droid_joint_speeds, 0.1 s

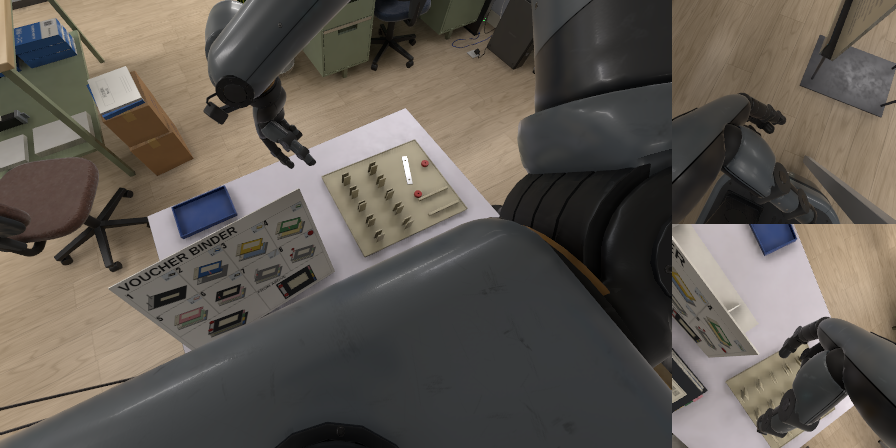R joints 118 46 -119 115 113 -63 48, 441 -101 1065, -59 -40 -70, 68 21 -70, 49, tips 17 0 124, 27 89 124, 6 43 75, -13 40 67. L joints -50 21 -20 49 -135 -18 -58, -87 325 582, 69 -11 -72, 56 -54 62, 96, tips 17 13 122, 29 -106 123, 6 -107 125, -18 -107 121. Torso joints 770. Base. Head -25 66. Camera 103 -26 1501, 37 -17 -91, -42 -91 0

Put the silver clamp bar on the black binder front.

[0.28, 0.38, -0.36, 0.57, -1.30, 0.71, 0.17, 0.64, 0.000, 0.037, -0.052, -0.003, -0.037, -0.043, 0.000, 0.000, 0.000, 0.000, 0.000, 0.000, -0.01, -0.01, 0.01, 0.00, 0.00, 0.00, -0.01, 0.00, 0.000, 0.000, 0.000, 0.000, 0.000, 0.000, 0.000, 0.000, 0.000, 0.000, 0.000, 0.000, 0.000, 0.000, 0.000, 0.00, 0.00, 0.00]
